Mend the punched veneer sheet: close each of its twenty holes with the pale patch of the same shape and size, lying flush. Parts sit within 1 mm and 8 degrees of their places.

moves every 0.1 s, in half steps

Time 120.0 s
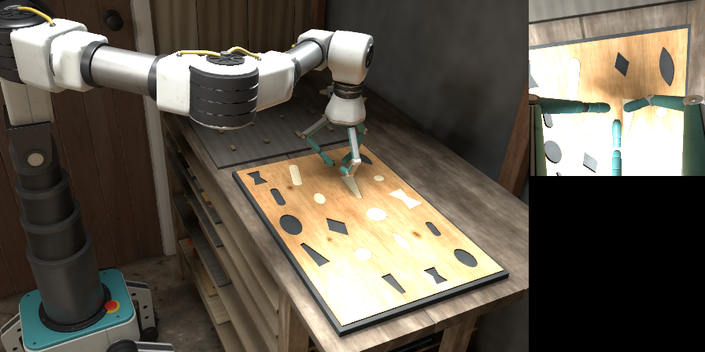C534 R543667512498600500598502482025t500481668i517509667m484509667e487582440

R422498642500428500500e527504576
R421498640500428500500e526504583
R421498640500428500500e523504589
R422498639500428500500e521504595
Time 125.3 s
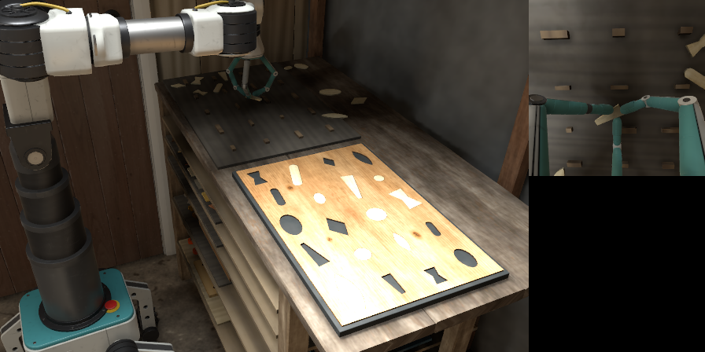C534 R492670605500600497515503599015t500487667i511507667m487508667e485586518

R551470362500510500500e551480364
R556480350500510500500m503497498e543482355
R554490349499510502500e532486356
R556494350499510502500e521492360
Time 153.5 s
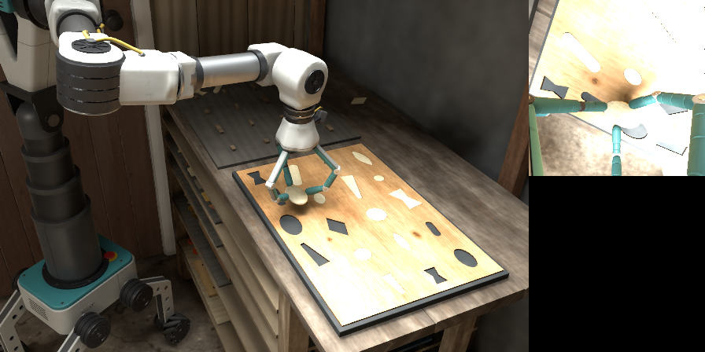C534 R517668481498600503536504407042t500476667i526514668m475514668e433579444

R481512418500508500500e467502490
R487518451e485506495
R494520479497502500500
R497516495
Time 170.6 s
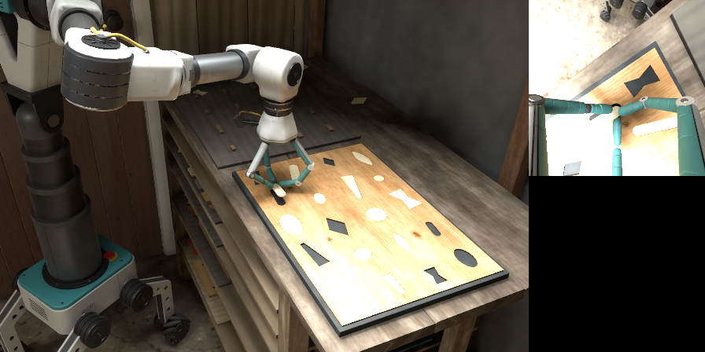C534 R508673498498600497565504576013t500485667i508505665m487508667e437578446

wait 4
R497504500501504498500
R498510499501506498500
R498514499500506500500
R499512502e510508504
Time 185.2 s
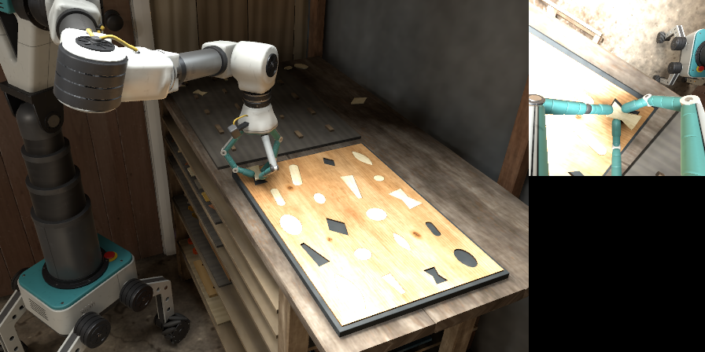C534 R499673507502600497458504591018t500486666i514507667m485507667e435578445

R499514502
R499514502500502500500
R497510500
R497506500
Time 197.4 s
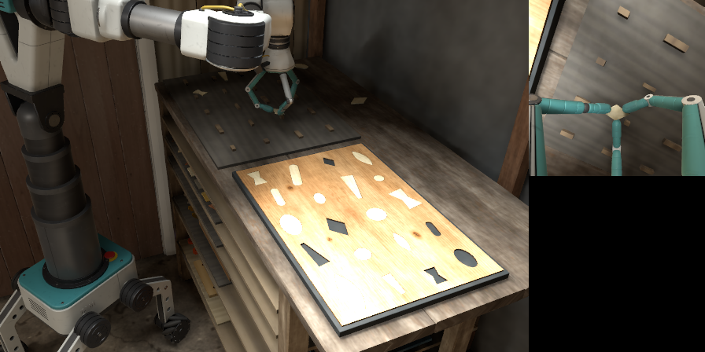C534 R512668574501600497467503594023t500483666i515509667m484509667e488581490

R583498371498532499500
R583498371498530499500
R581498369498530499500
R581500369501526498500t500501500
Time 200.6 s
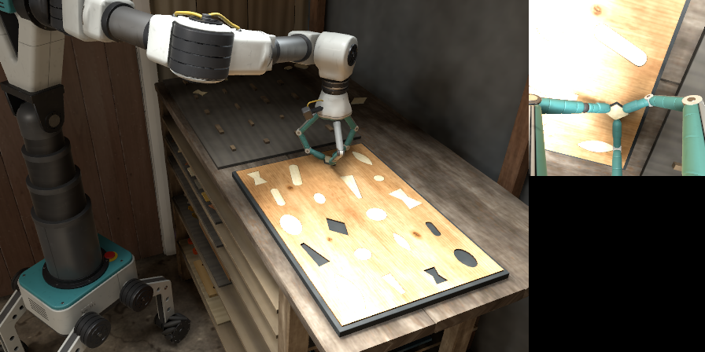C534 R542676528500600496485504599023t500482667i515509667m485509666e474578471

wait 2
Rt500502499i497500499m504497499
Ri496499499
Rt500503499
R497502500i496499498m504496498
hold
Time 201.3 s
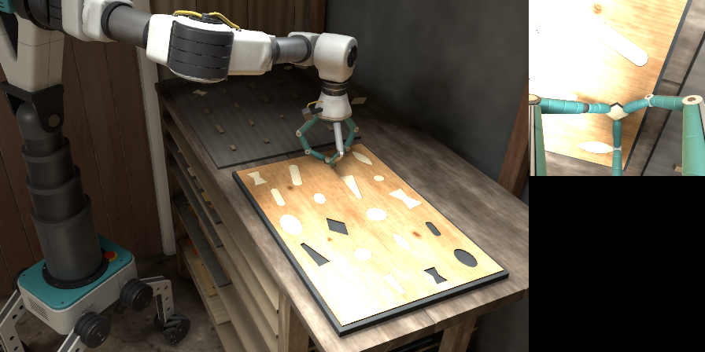C534 R542676528501600496485504599023t500482666i515509667m485509666e474578472

hold
R498498499
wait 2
R497498500
hold
R497496500
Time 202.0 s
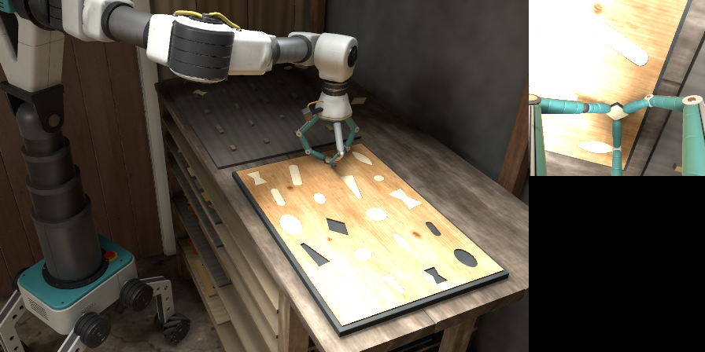C534 R542676528500600496485504599023t500482666i515509667m484509667e474578472

hold
hold
hold
R497498500t500501499i498499499m502498499
R496500499t500500499i500500501m501500500
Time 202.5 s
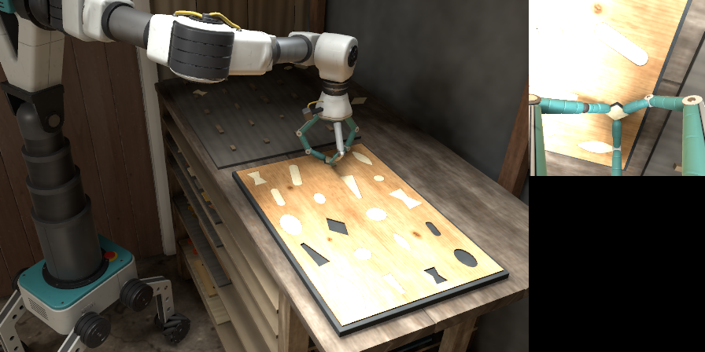C534 R542676528500600496485504599023t500482667i515509666m484509667e474578472

R494500500t500499500i501501500m499501500
hold
hold
hold
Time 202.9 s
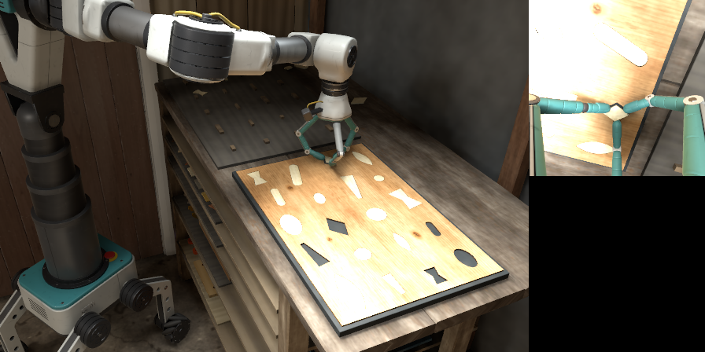C534 R541676528500600496485504599025t500481666i515510666m483510666e474578471

hold
hold
hold
hold
hold
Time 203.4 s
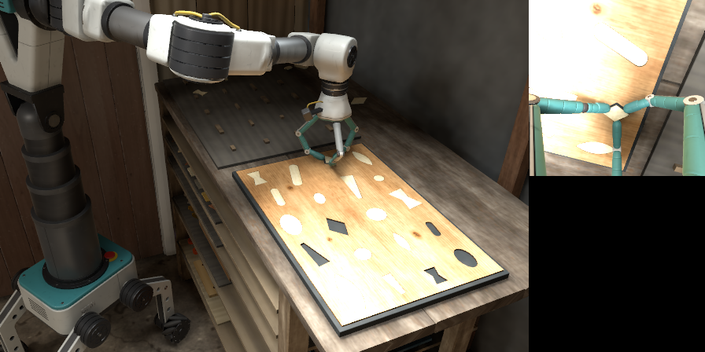C534 R541676528500600496485504599025t500481666i516510666m483510666e474578471

R497488500t500493501i506503501m494503501
R497480500500502500500t500487501i509505501m489506501
R497476500502512501500t500490501i508504501
R497476500502524504500t500496500m496502500
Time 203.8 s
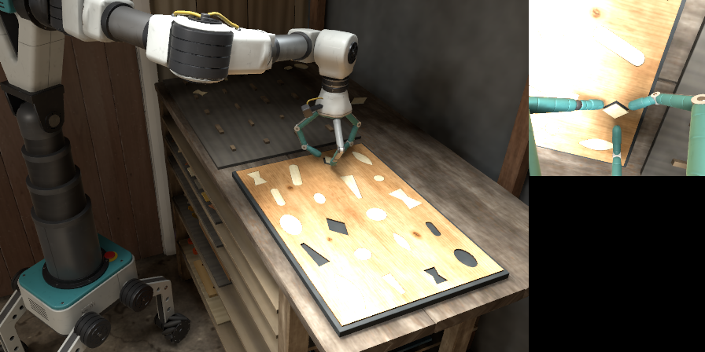C534 R541674529500600497488503599047t500469668i524514667m473515667e474578471

R494482500501540508500t500501500
R496488502501552511500i501500500m501499500
R496492502498560514500
R497496500498562514500m501500500
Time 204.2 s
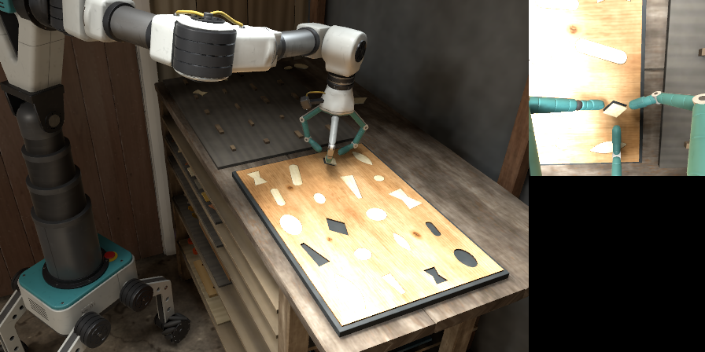C534 R541672529492600498519503598046t500471667i525515668m474515667e475578473

R496498499497556513500
R494500500496546510500
R493504502496534507500
R493508499498522506500
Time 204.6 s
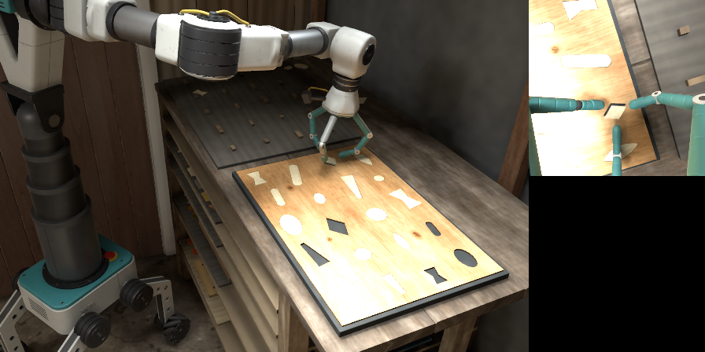C534 R540673529486599499544507590046t500471667i525515668m474515667e478578475

R493512499
R493512499
R492506501500502500500
R490502499
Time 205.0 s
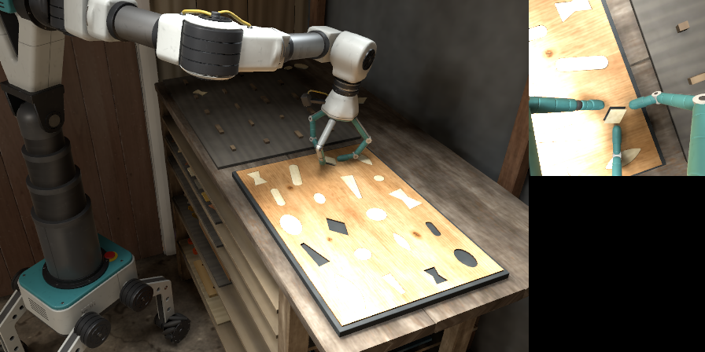C534 R539675529484599499547508588046t500471667i525515668m475515667e478579476

R490498499
R489498498
R490498499
R490498499
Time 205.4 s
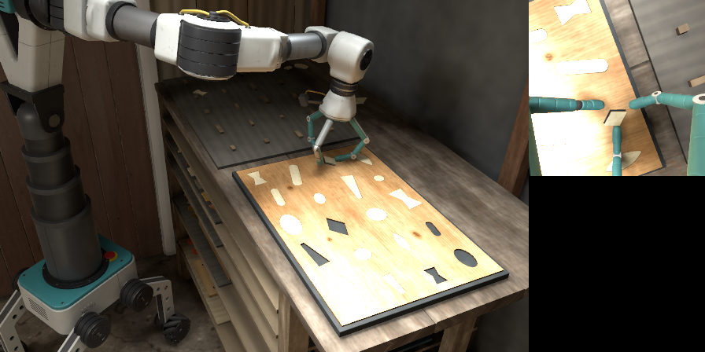C534 R538675529485599499547508588046t500471667i525515668m475515667e477578475

R490498499m500500501
hold
R493498499
hold
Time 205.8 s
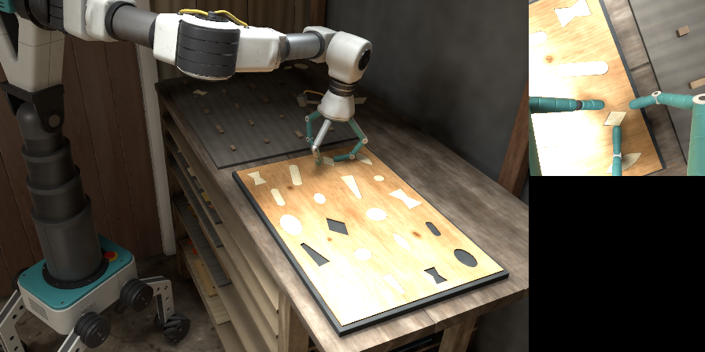C534 R537675529485599499547508588046t500471667i525515668m475515667e477578474

R499496502
R502494501
Rm499500501
hold
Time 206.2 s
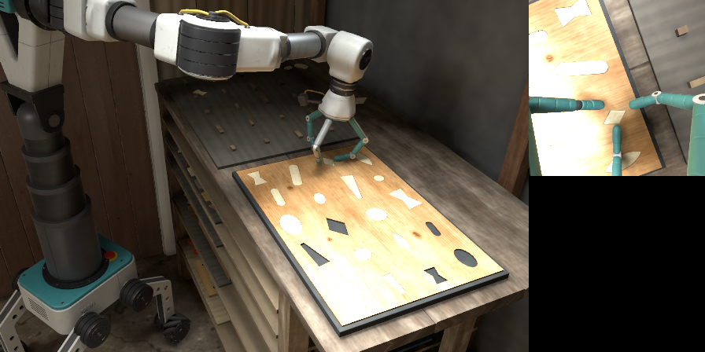C534 R537675529484599499547508588046t500471667i525515668m475515668e477578475

hold
Rm500500499
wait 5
R498486499t500505500i496497500m504498500
R497474503
R490466521t500505500i496498500m504498500
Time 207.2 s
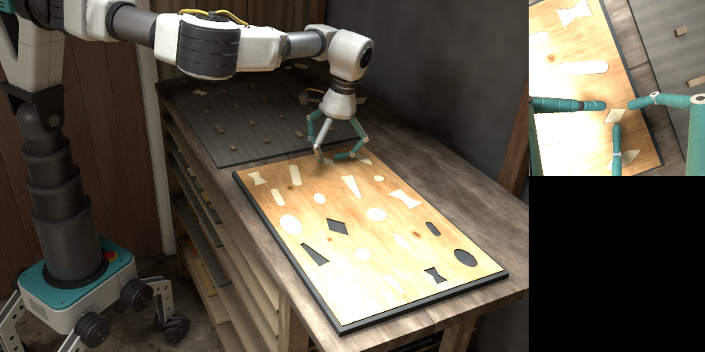C534 R538673529484599499547508588038t500475667i522512667m477513667e477578474

R475464544498502499500t500504500i496498500m504498500
R455470583498504496500t500502499i497499499m502499499
R437476612498506496500t500507496i491495496m508495496
R426486634498508496500t500501500i499499500m501499500
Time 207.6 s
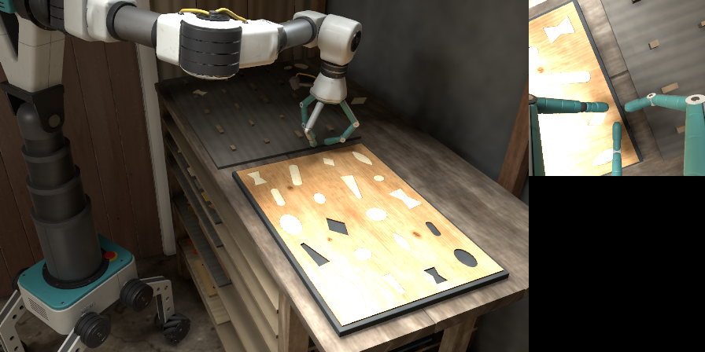C534 R532668540486599499549508587028t500480666i517510666m482510666e478578476

R422492642500508497500t500504499i495497498m505497499
R422494642500508497500t500497503i504502503m497502503
R421496640500508497500i503502502
R421496640498508496500
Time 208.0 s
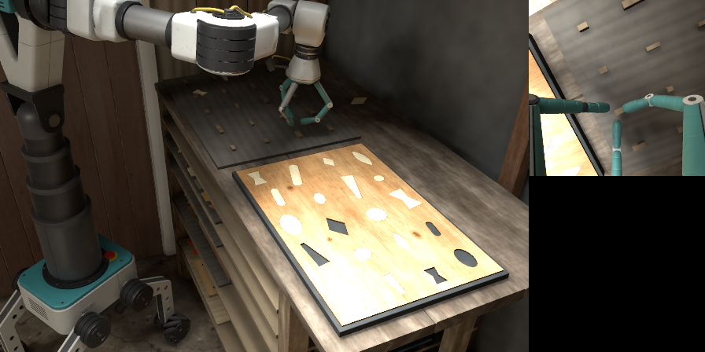C534 R519667565488599499553507585027t500480668i517510667m482510667e485580485

R422498642498508496500t500499500e548516589
R422498642498508496500e545510595
R424496640501508496500
R422496639501508496500
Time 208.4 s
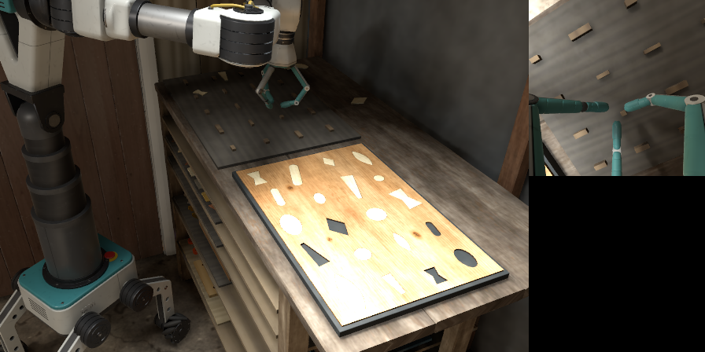C534 R507667589491600498557507582030t500479668i518510668m482511668e493583502

R422496639501506496500
R422496642501506496500
R422498642500508494500
R421498640498508496500e513510638
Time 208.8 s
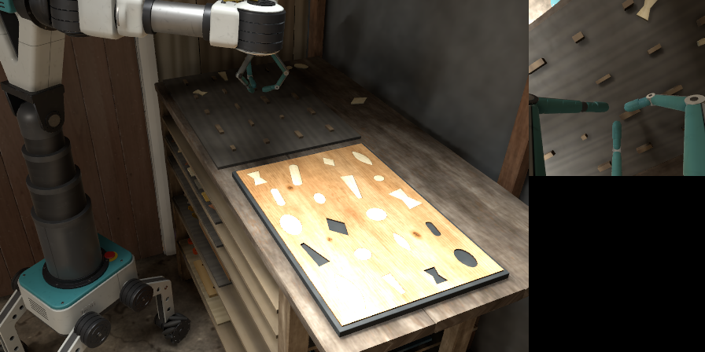C534 R494667614494600498561506579030t500479668i518510668m481511668e498586524

R422498639498508496500e504506639
R424496640501508496500e495506641
R424498640501508496500e485510640
R422500642501506496500e474512644
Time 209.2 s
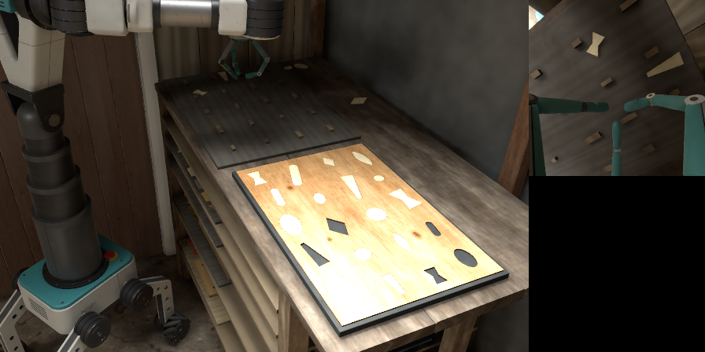C534 R481668638496600497565505576030t500479668i518510668m481511668e498587550

R423504637501506496500e465510641
R431508623
R441512602
R460518571
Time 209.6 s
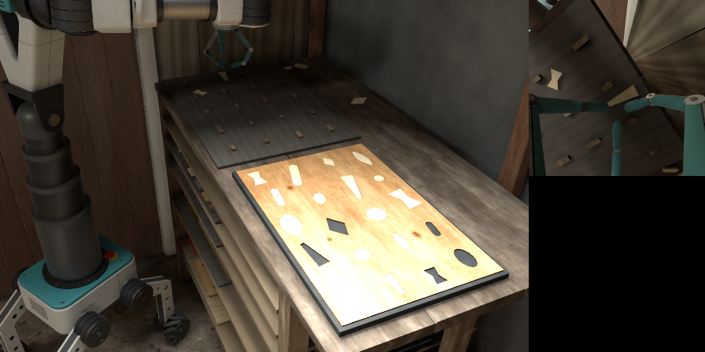C534 R470669660497600496567504574030t500479668i518510668m481511668e491588573

R473524543
R486522519
R493516508
R496508502
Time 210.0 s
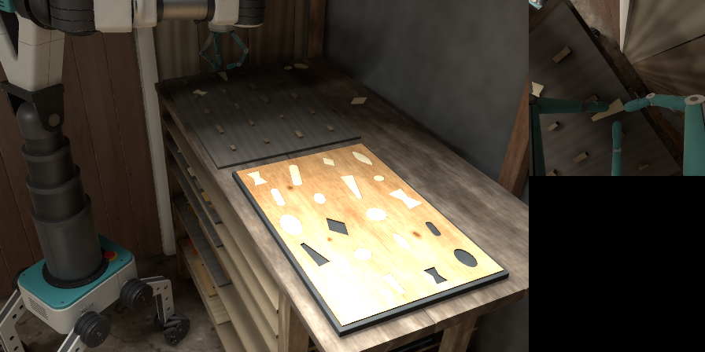C534 R467673666497600497567504574030t500479668i518510668m482511668e489591578

hold
hold
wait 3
R498498499
R498498496
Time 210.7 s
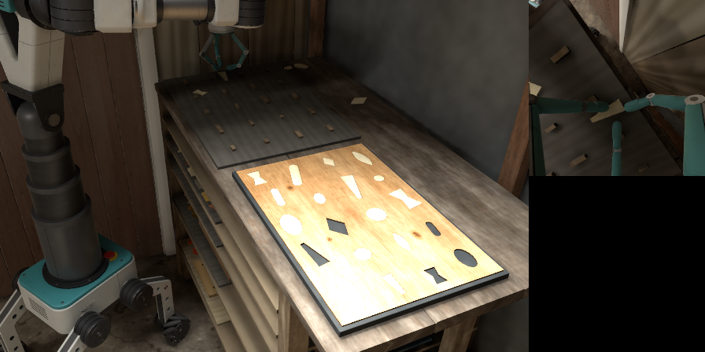C534 R467674666497600497567504574030t500479668i518510668m482511668e489591578

hold
hold
R497498500
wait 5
R498506499498502499500
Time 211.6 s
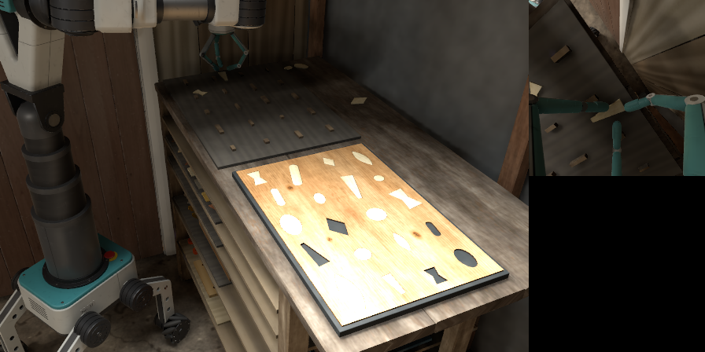C534 R467674666497600497567504574030t500479668i518510668m481511668e489591578

R498516499
R497522500
R497522500
R497516500
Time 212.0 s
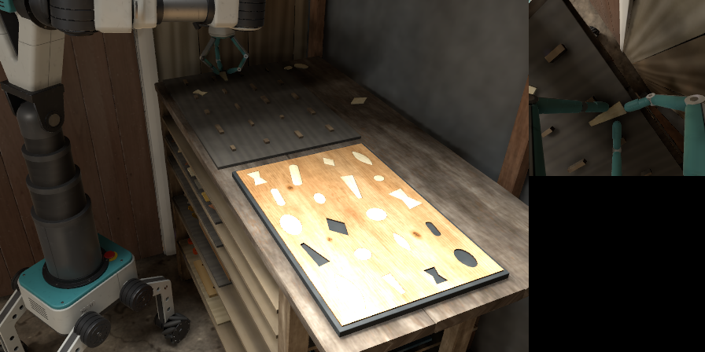C534 R467677665498600497567504574030t500479668i518510668m482511668e488593579

R497510497
R496504499
hold
hold
Rt500505500i496497500m504497500
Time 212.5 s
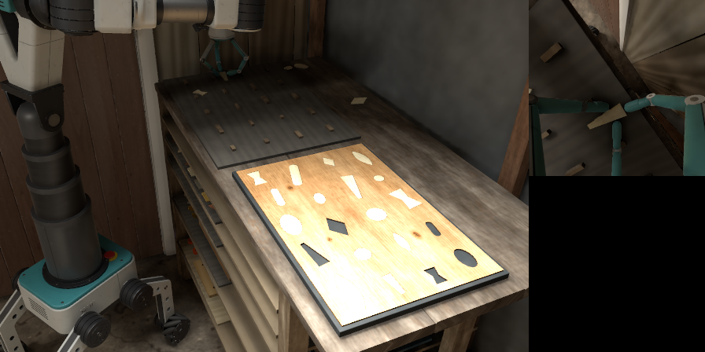C534 R467679665498600497567504574030t500479668i518511667m481511667e488594579

hold
Rt500505500i496497500m504497500
R498500499t500505500i496498500m504498500
Rt500501499i499499499m502499499
Rt500502498i496498497m505498497
